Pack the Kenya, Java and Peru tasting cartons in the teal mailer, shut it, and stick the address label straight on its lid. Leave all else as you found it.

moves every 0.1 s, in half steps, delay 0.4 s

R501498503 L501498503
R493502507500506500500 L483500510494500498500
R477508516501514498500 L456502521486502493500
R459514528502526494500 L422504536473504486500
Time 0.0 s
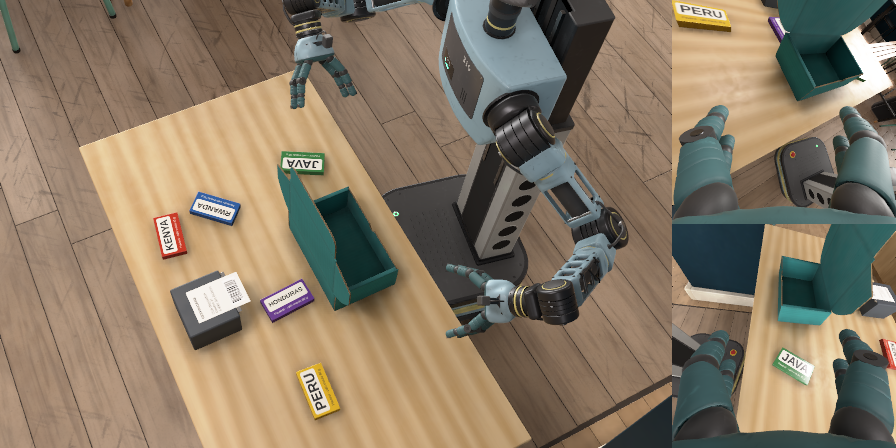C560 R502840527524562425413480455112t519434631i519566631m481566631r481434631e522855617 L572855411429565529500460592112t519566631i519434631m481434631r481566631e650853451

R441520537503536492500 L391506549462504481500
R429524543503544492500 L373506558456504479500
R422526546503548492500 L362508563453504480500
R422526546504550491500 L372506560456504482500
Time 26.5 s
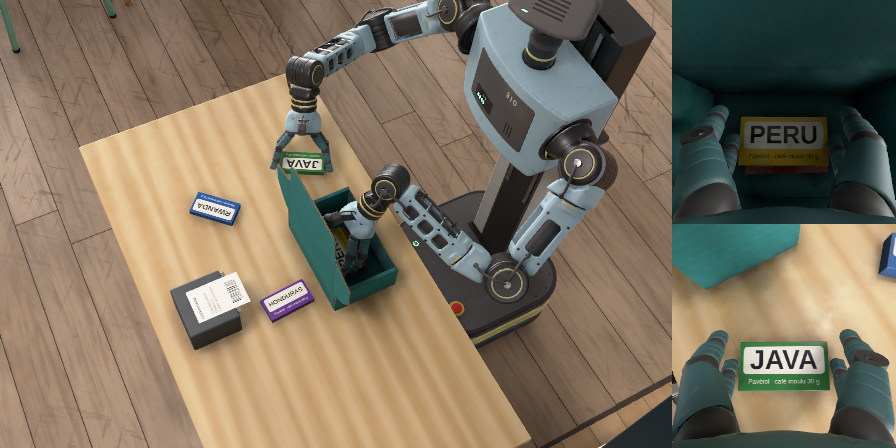C560 R490881511498584446400500503112t519434631i519566631m481562632r481438632e537859597 L510877451452584475454500589112t519566631i519434631m481441633r481559634e598855424

hold
R505474493500506500500 L503498499t500498501i500504501m500497499r500503499
R509448484501514498500 L503496499t500494502i500509503m500503501r500497501
R513424470501528498500 Lt500491503i500515504m500510502r500490502
R517416458501538498500 L503490499t500492502i500513503m500511502r500489502
R522418447499546497500 L503468499t500494501i500510502m500511502r500489502
R524424441499548497500 L506440499
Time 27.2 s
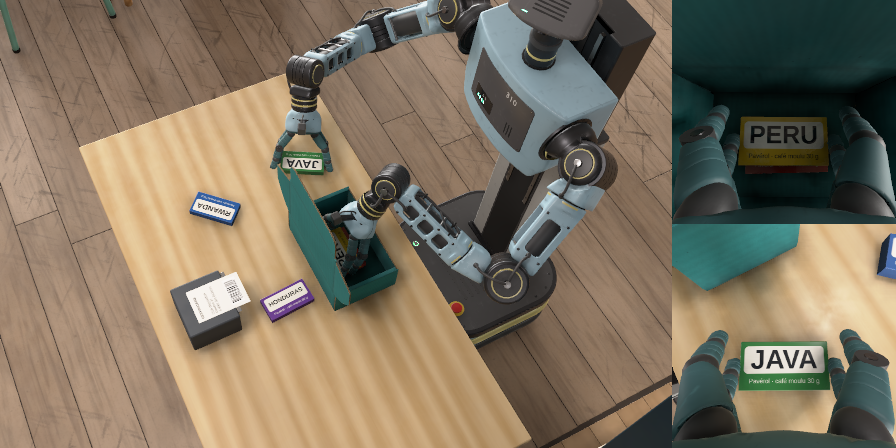C560 R490880510498584446400500504112t519434631i519566631m481559633r481441633e537859597 L510877451452584475454500589112t519565632i519436632m481440633r481560633e598855424

R528434432499550497500 L518410498499506502500t500508497i500488496m500495497r500506497
R530442424501550498500 L536390493499512504500m500494497r500507497e496468473
R538452412501550498500 L551386479499526509500m500493497r500507497e523468453
R543462401501550498500 L559396463497536512500t500502499m500497499r500503499e550470437
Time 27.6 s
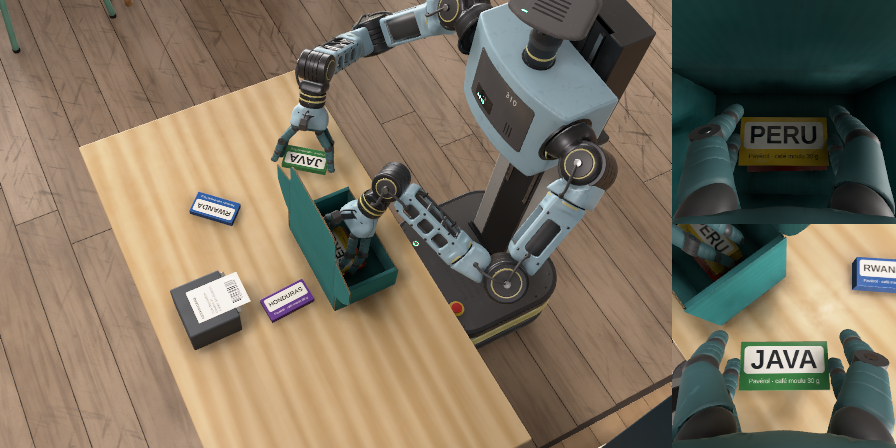C560 R492869505490584447402501520112t519434631i519566631m481559633r481441633e534858592 L510875451452584475454500589091t519556634i519449635m481441633r481558633e597854424

R550474391500550500500 L561408447497544515500r500501500
R552484385499550502500 L559420439496548517500m500501501r500499501
R554492382501550503500 L551428433496550517500i500499500
R555498380499550504500 L544436428495550518500r500499500
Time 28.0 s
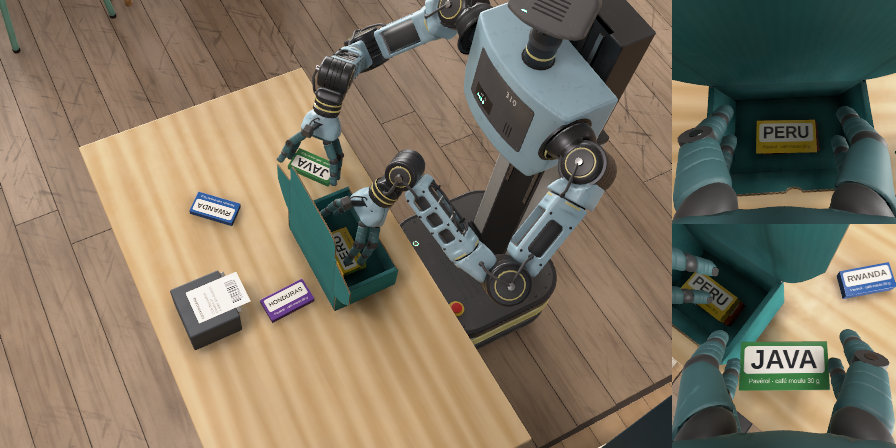C560 R497860492476585453412502548112t519434631i519566631m481559633r481441633e529858579 L515858449447582479462499592109t519563631i519438631m481436631r481564631e596850421

R558504380499550504500 L533446423495550518500
R558508384498548506500 L525456418495550518500
R552510400498542506500 L514466413495550518500
R541510419499532504500 L504474406495550518500
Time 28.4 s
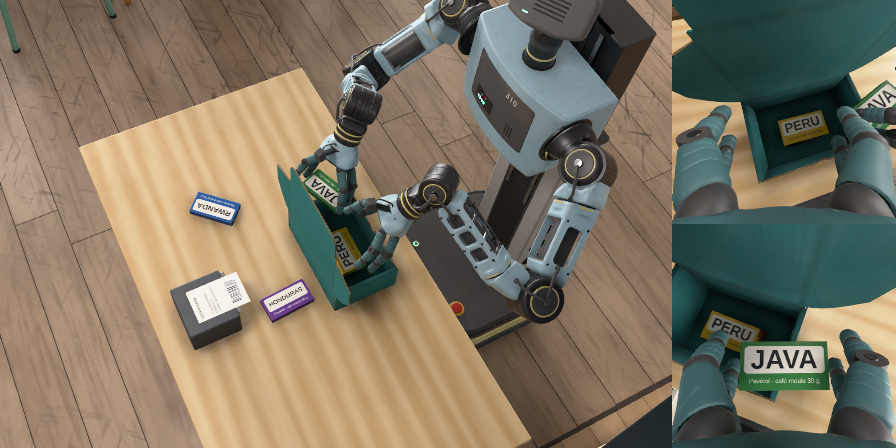C560 R504857475465585462429502570112t519434631i519566631m481559633r481441633e528856560 L523846440437577492486498599111t519563631i519437631m481436631r481564631e609847411

R527506450498520503500 L496482407495548521500
R514504476499510502500 L489490410495548521500
L485498419494548520500
L485502427495548518500
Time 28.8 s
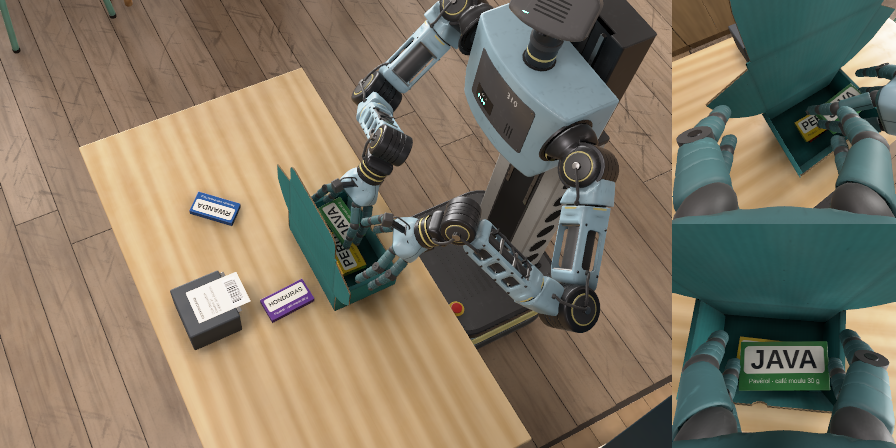C560 R512859457454584472449500586112t519434631i519566631m481559633r481441633e534853539 L527840428430571509513501599111t519563631i519436631m481436631r481564631e624843404

L484508435493550517500
L485510441493550517500
L485514448493550517500
L484514455493548517500
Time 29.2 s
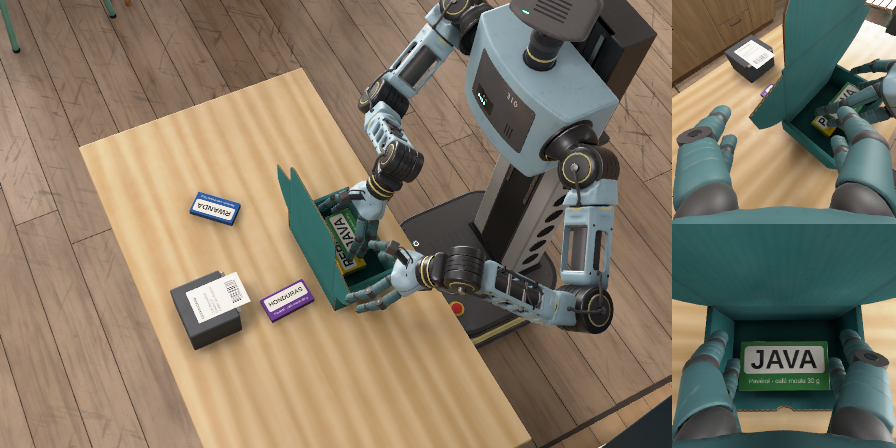C560 R514859452451584475454500589112t519434631i519566631m481559633r481441633e537851533 L525838414428564526538505592111t519563631i519436631m481436631r481564631e630842403

L485512465494540515500
L488510475497532512500
L493506485497522508500
hold
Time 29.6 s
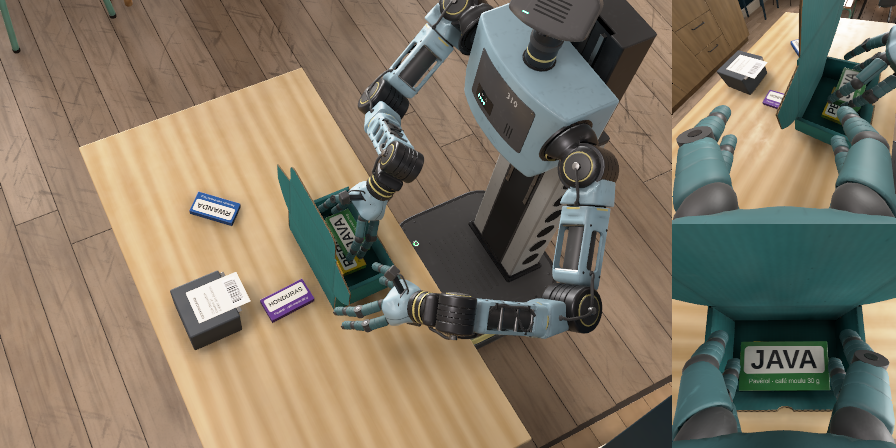C560 R514859452451584475454500589112t519434631i519566631m481559633r481441633e537851533 L522840405432559544561512578111t519563631i519436631m481436631r481564631e625843404

hold
hold
hold
hold
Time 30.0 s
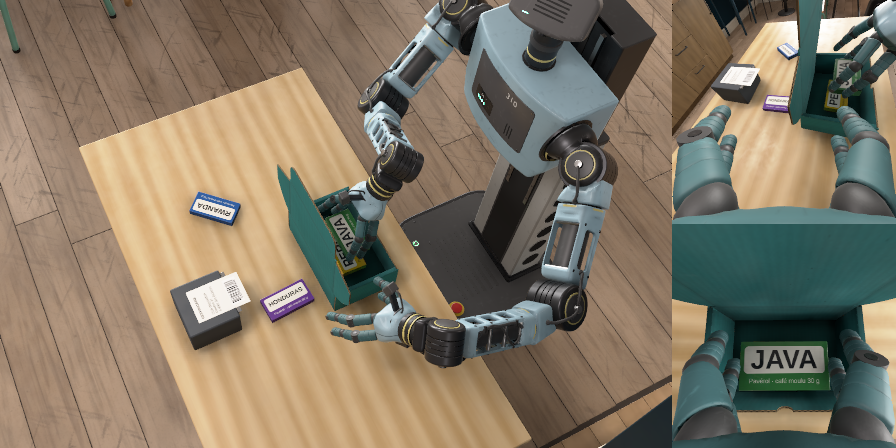C560 R514859452451584475454500589112t519434631i519566631m481559633r481441633e537851533 L521841401437556554572517567111t519563631i519436631m481436631r481564631e618841404

hold
hold
R499498504 L501498506
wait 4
R491518499e495498504 L501498503
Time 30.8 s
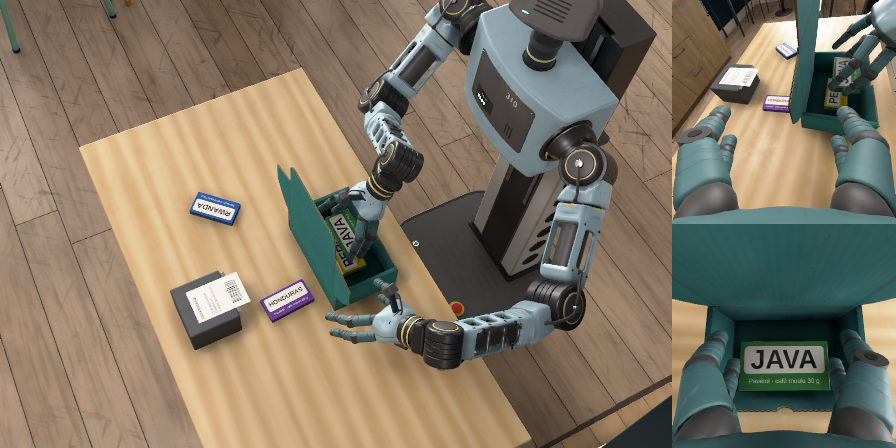C560 R514859452451584475454500589112t519434631i519566631m481559633r481441633e537851533 L520842400438556555573518565111t519563631i519436631m481436631r481564631e617841405

R483538493
R478556493
R481564492
R489558498
R496548499
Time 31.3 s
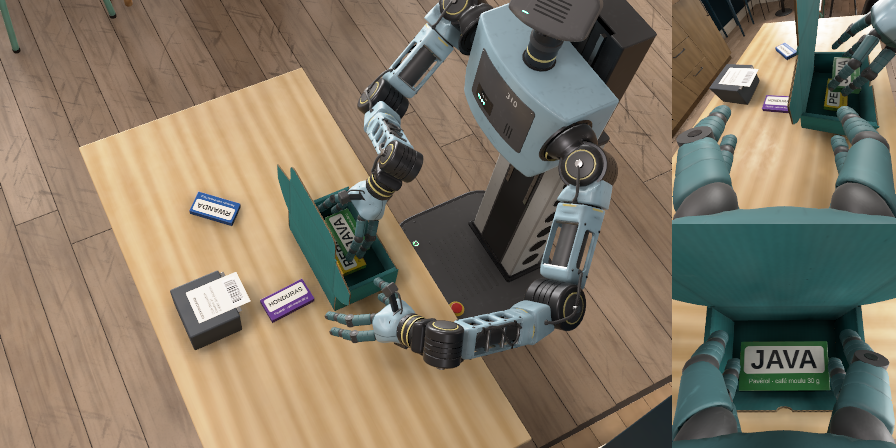C560 R513860452451584475454500589112t519434631i519566631m481559633r481441633e537851533 L520842401438556555573518566111t519563631i519436631m481436631r481564631e617841405

R499530502
R501516503
hold
hold
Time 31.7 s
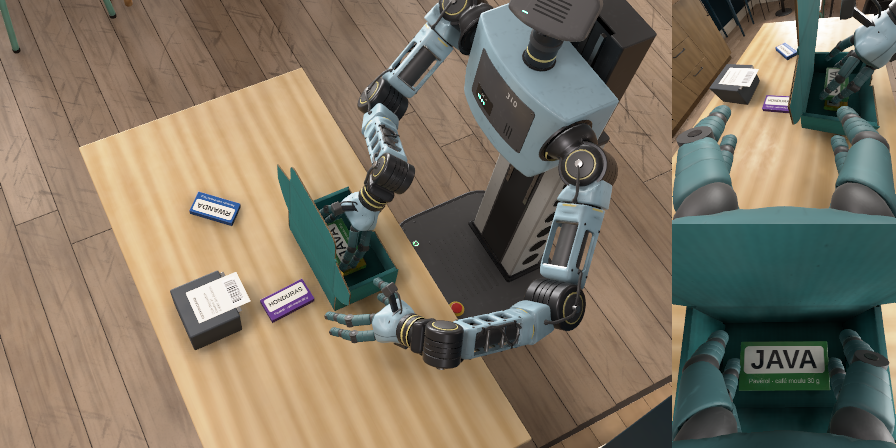C560 R510869451451584475454500589112t519434631i519566631m481559633r481441633e537853535 L520842401438556555573518566111t519563631i519436631m481436631r481564631e617841405

hold
Rt500502500i500498500m500505498r500494498
R501496503t500504501i500493502m500499500r500501500
R501494503t500508503i500488504m500493502r500507502
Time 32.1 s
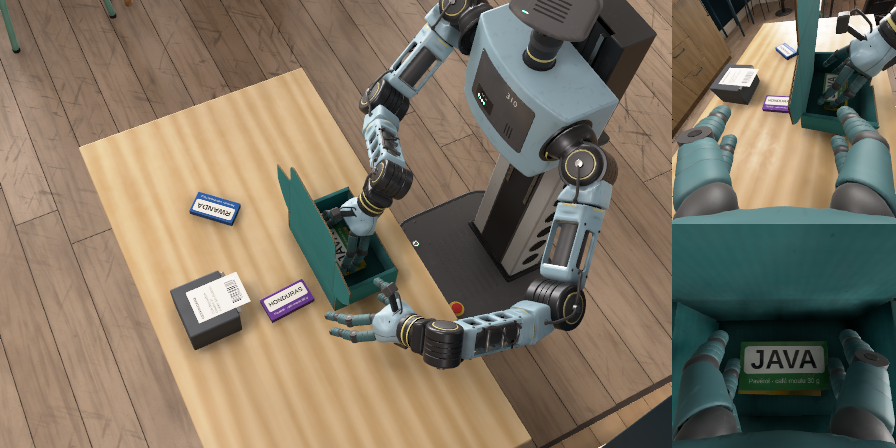C560 R510873451451584475454500589112t519434631i519566631m481559633r481441633e538855536 L520842401438556555573518566111t519563631i519436631m481436631r481564631e617841405

R501490503t500509503i500485504m500487503r500513503
R503468502t500507502m500488502r500512502
R508444506t500504501
R516428511t500502500i500496501e490476483
R524428514t500492497i500513496m500506498r500494498e490476483
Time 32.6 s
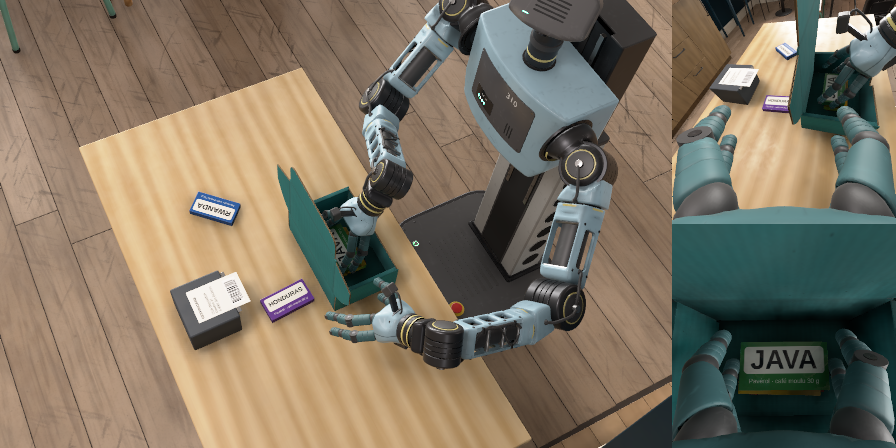C560 R510873451451584475454500589106t519438632i519560633m481560633r481440633e538855536 L520842401438556555573518566111t519563631i519436631m481436631r481564631e617841405

R521446512500502500500m500507497r500493497
Ri500512496m500508497r500493497
Rm500503499r500497499
Rr500501500
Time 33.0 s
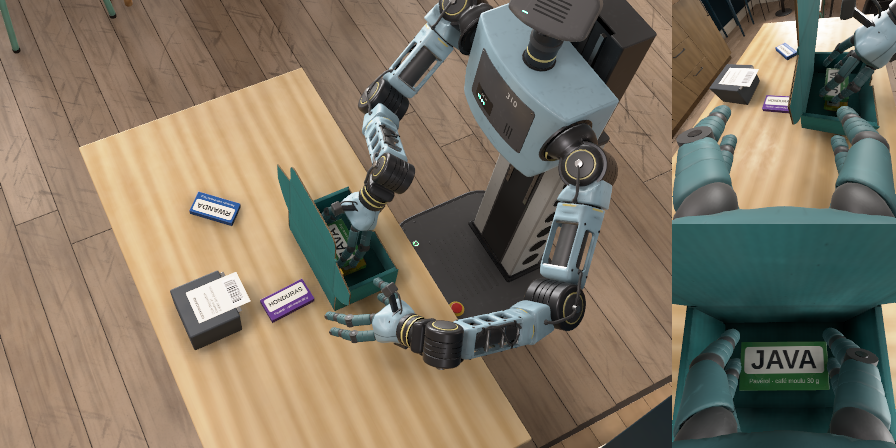C560 R511866451451584475454500589088t519445634i519549635m481558633r481442633e537853534 L520842401438556555573518566111t519563631i519436631m481436631r481564631e617841405

Rm500499501
hold
R500498507500498500500t500505500i500494500m500493500r500506500 Lt500494500i500506500m500505500r500494500
R491492528498490503500t500511500i500488500m500488500r500512500 Lt500488500i500512500m500511500r500488500
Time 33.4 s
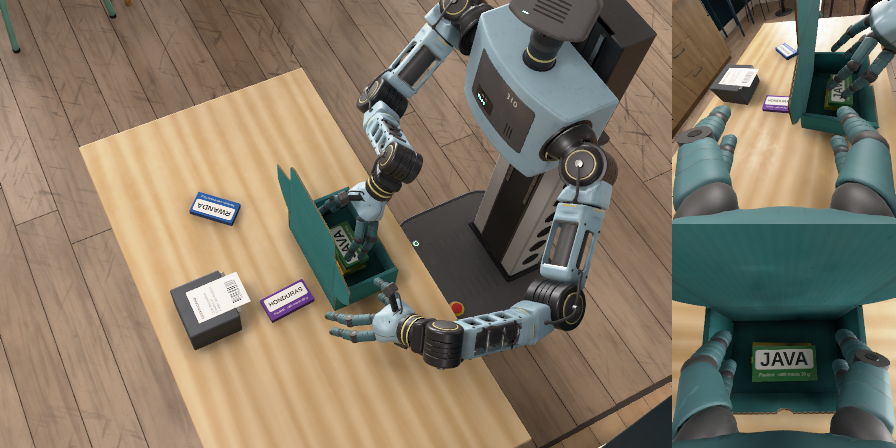C560 R513860452451584475455500589109t519437631i519562631m481565630r481435631e536851533 L520842401438556555573518566111t519563631i519436631m481436631r481564631e617841405

R478484553497480505500t500511500i500488500m500489500r500512500 Lt500488500i500512500m500511500r500488500
R465476580493468507500t500510500i500489500m500489500r500511500 Lt500488500i500511500m500510500r500489500
R455470600490460510500t500510500i500489500m500489500r500511500e457526616 Lt500488500i500511500m500510500r500489500
R448468607489456512500t500510500i500489500m500489500r500512500e458522631 Lt500488500i500511500m500510500r500488500
R445468608490454515500t500510500i500489500m500489500r500511500e465514639 Lt500488500i500511500m500510500r500489500
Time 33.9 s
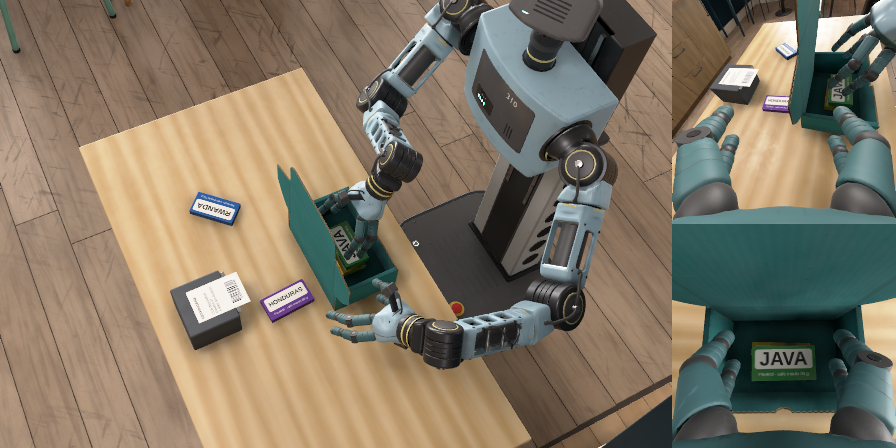C560 R513860453451584475454500589099t519442632i519558631m481559631r481442631e536851534 L520842401438556555573518566099t519557631i519442631m481441632r481558631e617841405

R444468600490452515500t500511500i500489500m500489500r500511500 Lt500488500i500511500m500510500r500489500
R445468591490452515500t500511500i500489500m500489500r500512500 Lt500488500i500511500m500510500r500488500
R446470579491450513500t500511500i500488500m500488500r500512500 Lt500495500i500512500m500511500r500488500
R445472566491450513500t500506500i500495500m500494500r500505500 Lt500496500i500505500m500511500r500495500
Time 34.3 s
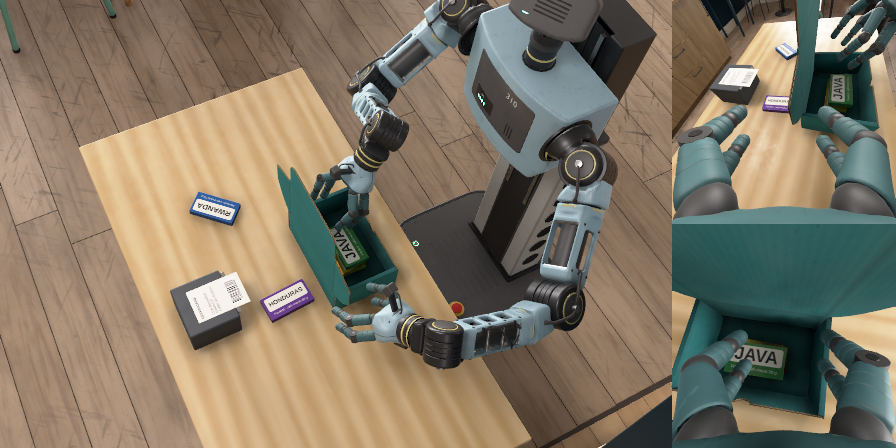C560 R508856464453581464440501580076t519454632i519546631m481547631r481454631e530855550 L520842401438556555573518566074t519543631i519454631m481452632r481546631e617841405

R443474551489452512500t500505500i500495500m500494500r500505500 Li500506500m500505500r500495500
R445476538488452514500t500504499i500495499m500495499r500505499 Li500502499m500502499r500498499
R447478527488452514500t500507498i500489498m500490498r500510498 Lt500495499i500508498m500506498r500492498
R450480519488452514500t500500499i500499500m500498500r500501500 Lt500499500i500502500m500503500r500498500
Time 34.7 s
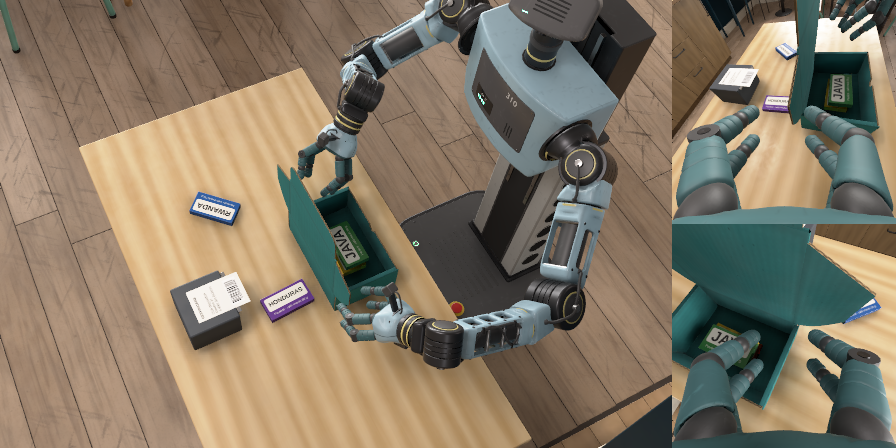C560 R499851480460574446420500560046t519469632i519531632m481533632r481469631e527856570 L520842401438556555573518566044t519528631i519468632m481465632r481531631e617841405

R451482515488452514500t500498500 Lm500502500
R453482512488452514500 Lt500502500
R456484511488452514500i500502500 Li500499500
R457484509488452514500m500501500
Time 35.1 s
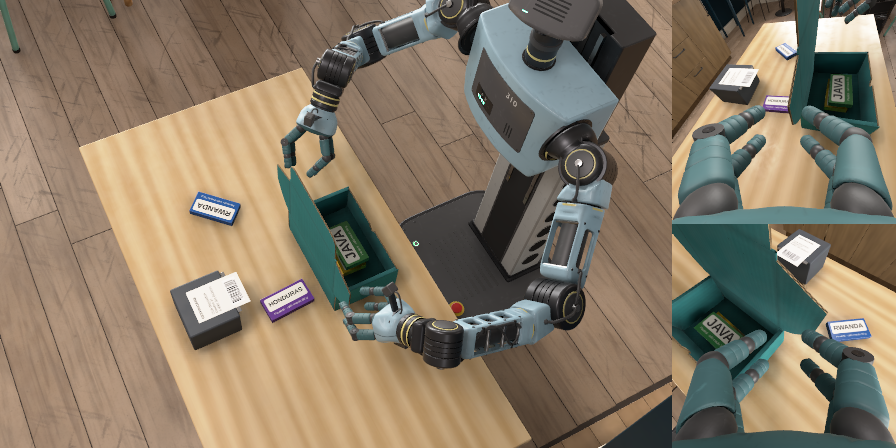C560 R490847486471569433407497537033t519476631i519524631m481525631r481476631e527855581 L520842401438556555573518566036t519526631i519474631m481472631r481526631e617841405

R459486506488452514500
R462484506487454513500
R469488503489460512500
R476490503492466509500
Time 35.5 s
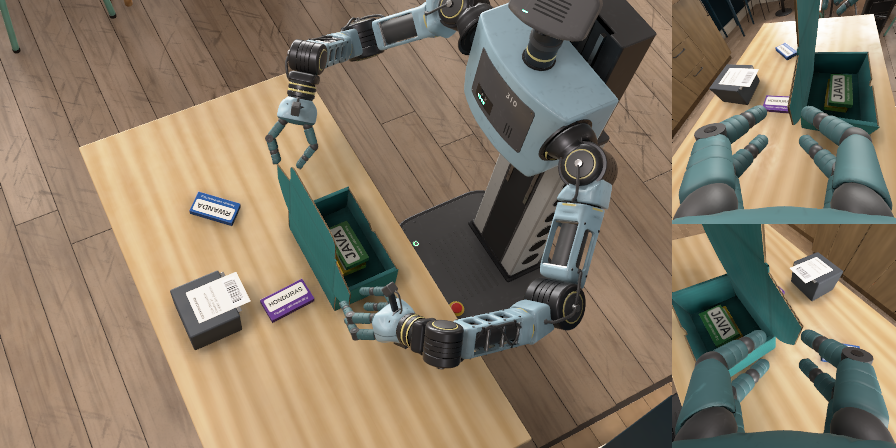C560 R483844488485563424401491512036t519474631i519526631m481525631r481475631e526852583 L520842401438556555573518566036t519526631i519474631m481474631r481526631e617841405

R486492503
R493496503498488503500
hold
hold
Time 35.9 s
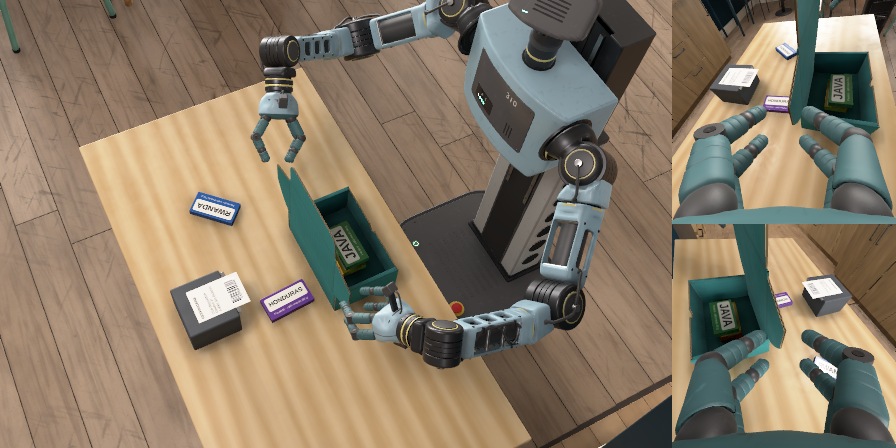C560 R478843488499558419401486490036t519474631i519526631m481526631r481475631e523850580 L520842401438556555573518566036t519526631i519474631m481474631r481526631e617841405

hold
hold
R508510488t500504500i500495500m500494500r500505500 L495510518t500495500i500505500m500505500r500495500
R515522474 L487520533499498502500
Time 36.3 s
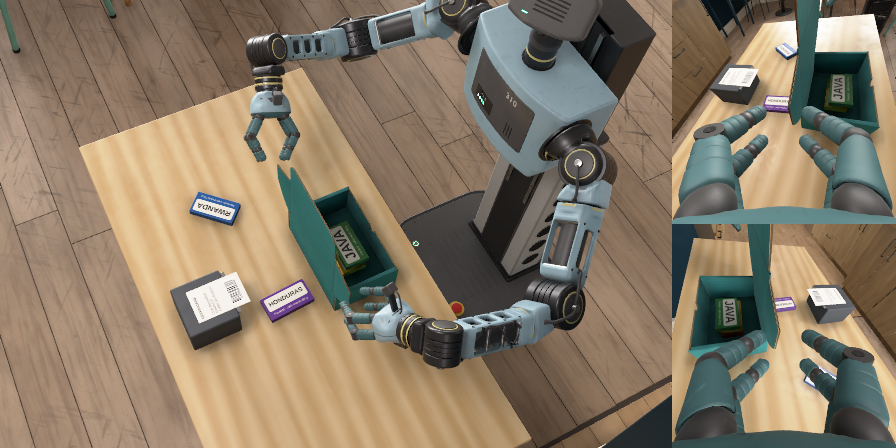C560 R475842488508556417404482479036t519474631i519526631m481526631r481475631e522848578 L520842401438556555573518566036t519526631i519474631m481474631r481526631e617841405

R523534460t500504500i500495500m500494500r500505500 L480532547t500495500i500505500m500505500r500495500
R526538455t500504500i500495500m500494500r500505500 L477536552t500495500i500505500m500505500r500495500
R526538455t500504500i500495500m500494500r500505500 L477536552t500495500i500505500m500505500r500495500
R523532460t500504500i500495500m500494500r500505500 L481534545t500495500i500505500m500505500r500495500
R516522472t500504500i500495500m500494500r500505500 L487524533t500495500i500505500m500505500r500495500
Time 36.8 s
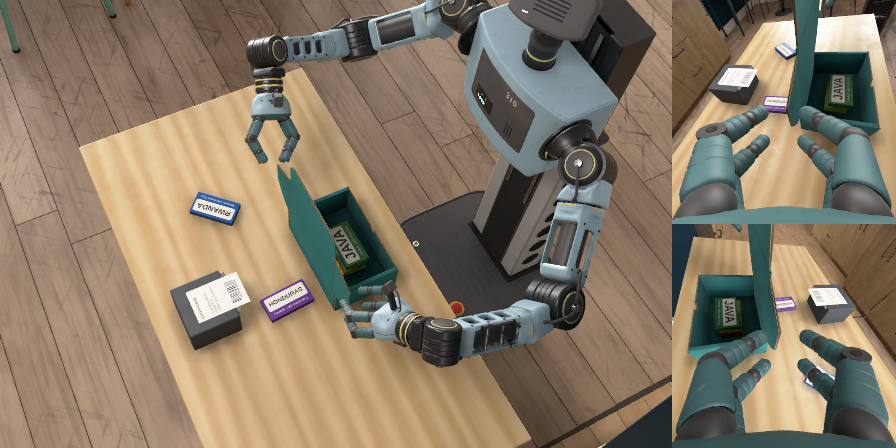C560 R476843487508556418404482479030t519477631i519523631m481522631r481478631e522849577 L520843402438556555573518566030t519523631i519477631m481477631r481523631e617842405

R510512485t500504500i500495500m500494500r500505500 Lt500495500i500505500m500505500r500495500
Rt500504500i500495500m500494500r500505500 Lt500495500i500505500m500505500r500495500
Rt500504500i500495500m500494500r500505500 Lt500495500i500505500m500505500r500495500
Rt500504500i500495500m500494500r500505500 Lt500495500i500505500m500505500r500495500
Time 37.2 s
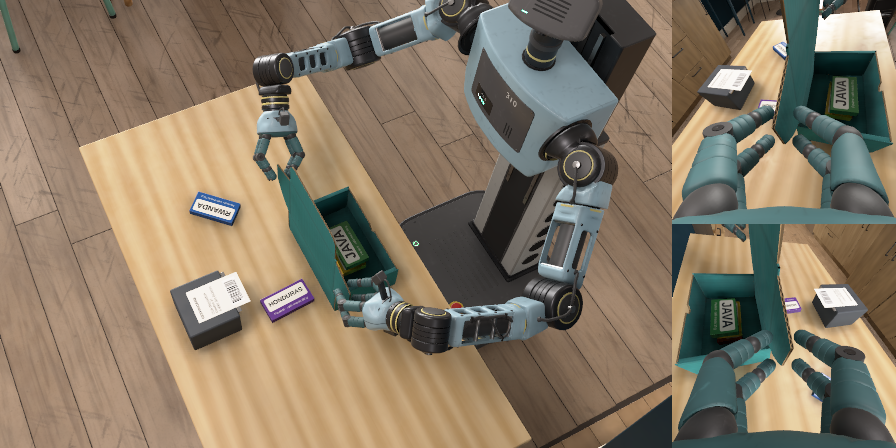C560 R479848481508556418404482479021t519481631i519518631m481516631r481483631e524851575 L516848409437556554573519566020t519517631i519482631m481482631r481518631e617846407

R503498502t500504501i500495500r500505500 Lt500495500i500505500m500505500r500495500
R507498505498508499500t500504501i500495500m500499500r500501500 L507498505501490498500t500495500i500505500m500505500r500495500
R513498506501520496500t500505500i500495500m500500499 L510498510502480497500t500498499i500504498m500504498r500497498
R520498506502534494500t500502500i500499500m500497499r500503499 L517498514503466495500t500494497i500511495m500511495r500490495
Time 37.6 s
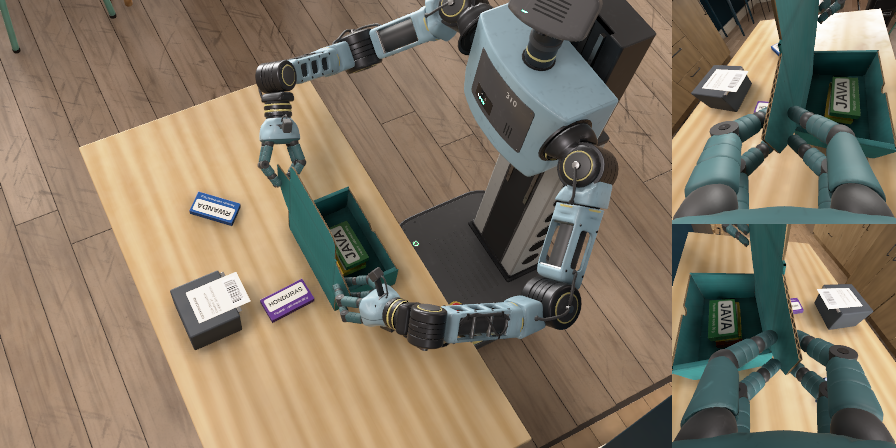C560 R480851478508556418404482479009t519486631i519512631m481509631r481489631e524852574 L515850412437556554573519566006t519510631i519488631m481488631r481511631e617847408

R526500508501542491500t500505497i500492496m500488495r500510496 L521498519506458495500t500489494i500517491m500518491r500484491
R532500507500548493500t500510495i500485492m500481491r500517492 L524498521506452495500t500488494i500518490m500519490r500483491
R534500507498550492500t500513493i500480489m500477487r500520490 L524500526508450496500
R535502505495552494500i500481490 L522500527510450500500
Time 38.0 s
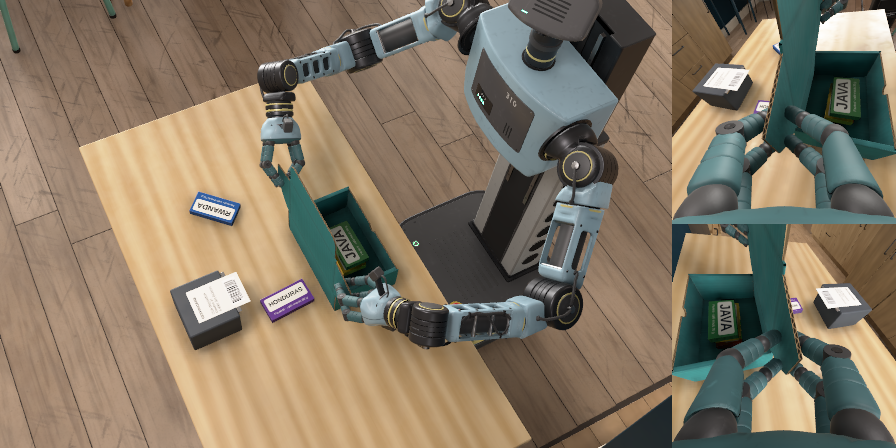C560 R481850478505556417403483482001t519491632i519508632m481508632r481490632e525853575 L515850412435556552570518569000t519507632i519491632m481491632r481508632e618848408

R535502502492552494500i500482490r500518491 L520502531511448502500r500485492
R537504499489552495500m500478488r500517491 L519504532510448507500i500517491
R537506496486550495500 L518506534510450510500
R536508493482550498500 L517508536511450512500
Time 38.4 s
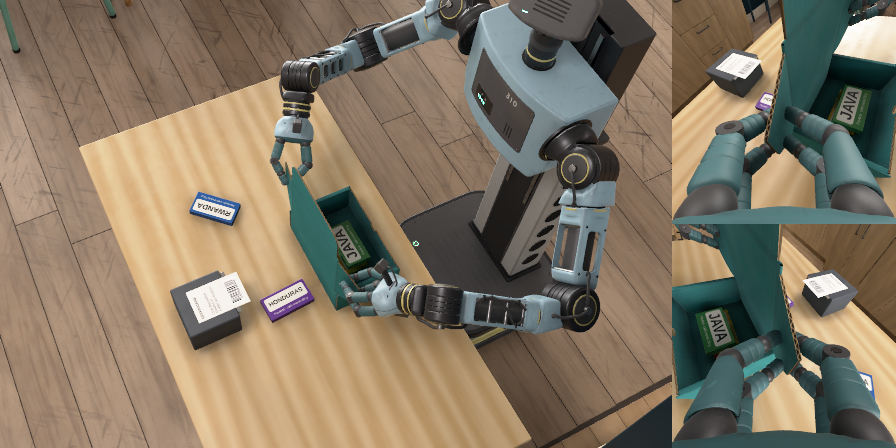C560 R485851479488557419401487506000t519492631i519506631m481507632r481493631e528857580 L518850414426557537552514584000t519507631i519493630m481492631r481506630e628850407

R536508490481550499500 L514508536511452515500
R534510489478550500500 L511510537512452518500
R534512489477548501500 L508512537512454521500
R532512488473546504500e572548469 L507512536513454523500e507570571
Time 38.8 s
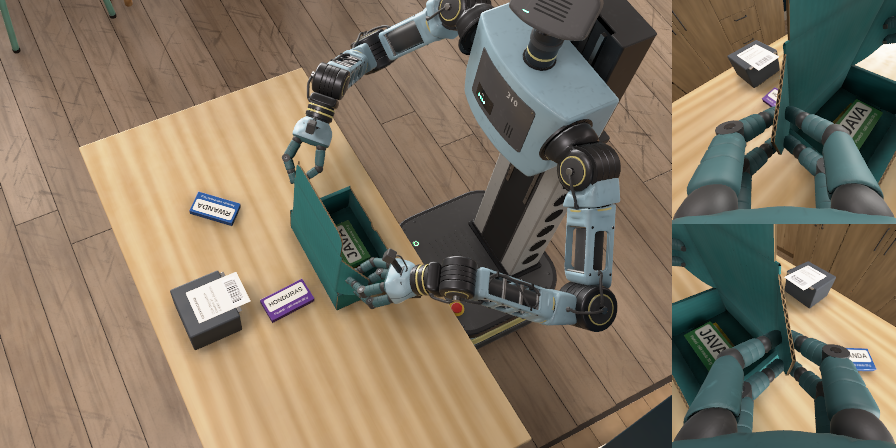C560 R489851479467554423406490533000t519492630i519506631m481507632r481494631e534862581 L521851418418554517527510596000t519507631i519493630m481492631r481506630e637852408

R532514488472544505500e578546468 L507514536512454525500e506574584
R531514487468544507500e585544468 L505514535512456528500
R529516486467542509500e589540469 L505516532510458531500
R527518489467534516500 L507520529505466535500
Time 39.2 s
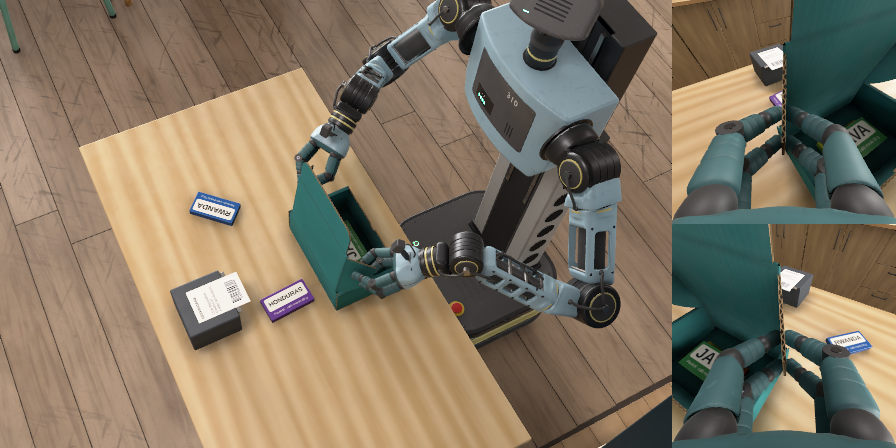C560 R494852478447547429418495557000t519492631i519505630m481507631r481493631e542869578 L523852423411546498501506600000t519506631i519493630m481493630r481506630e641859414

R526522494469526525500 L509524526498474538500
R525528503470514533500 L514530522491484542500
R525532505473506540500 L518534517483492542500t500488493i500515492m500516491
R523532506478500539500i500484492r500519490 L517534514481498538500
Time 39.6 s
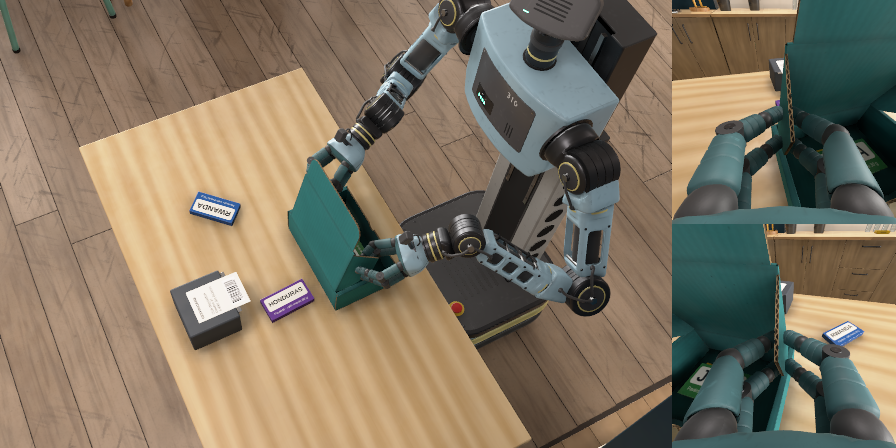C560 R498854477432536436432501573000t519492631i519505630m481506631r481493631e554876573 L524854427408536482480499598000t519507631i519493630m481493630r481507630e642870428

R519528504483498532500e554504527 L514532512483500532500
R513520502488498521500e535502517
hold
L502510504
